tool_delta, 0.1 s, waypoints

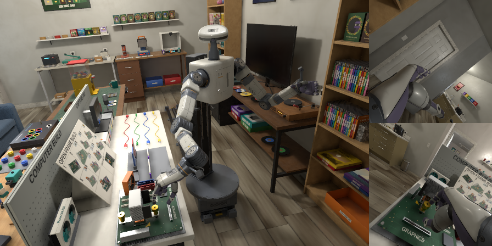R -137 666 686, -29 93 -22, -91 -34 -24, 24, tips 15 22 124, 14 79 126, 6 44 74, -10 40 66, -21 39 60. L 586 388 1144, -73 -17 -66, -68 19 71, 96, tips 15 12 123, 21 -106 124, 4 -106 125, -13 -107 122, -28 -104 102. Base. Camera 740, -3 43 90, 100 8 0

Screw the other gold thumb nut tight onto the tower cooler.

R500500500500500500497t500500500i501492499m500500500r500500499l500500500 L500500500 B500500501
